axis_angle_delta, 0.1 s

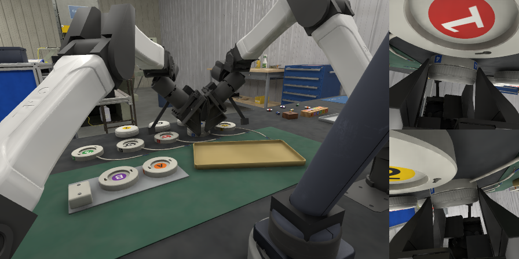R 498 -127 23, 9 78 -62, -99 11 0, 75. L 501 -90 15, -3 -72 -70, 100 -5 1, 75. Camera -116 160 230, 88 -36 -31, -39 -92 -3

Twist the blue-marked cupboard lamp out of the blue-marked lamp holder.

right rotation: -0.61 0.64 0.47 0.2
left position: 0.0 -0.1 -0.1; rotation: -0.17 0.26 -0.95 0.6
